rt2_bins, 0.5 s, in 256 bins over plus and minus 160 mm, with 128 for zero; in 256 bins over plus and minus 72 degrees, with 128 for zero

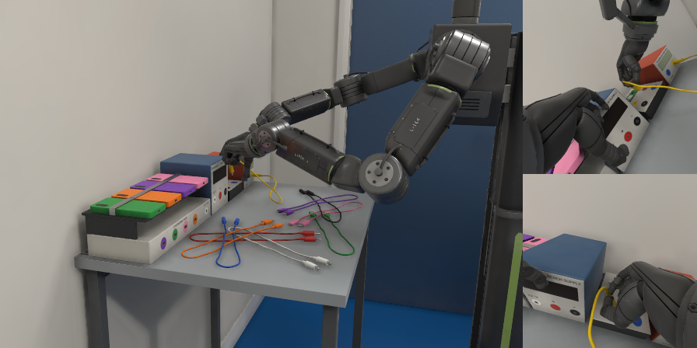R 666 26 924, 12 51 -85, 99 -16 4, 0, tips 14 31 90, 16 46 92, 5 37 55, -8 35 50, -18 34 45. L 613 131 938, 37 -21 -91, -78 46 -42, 44, tips 13 0 101, 13 -78 102, 6 -36 63, -8 -34 56, -17 -33 50. Base. Camera 175 1391 1255, 27 -93 -24, -96 -28 1

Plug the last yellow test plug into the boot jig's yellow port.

0 161 128 126 154 126 97 255 128 128 128 128 128 128 128 128 128 128 129 127 128 128 128 128 128 128 128 128 128 115 128 128 128 128 128 128 128 128 128 128 128 128 128 128 128 128 128 128
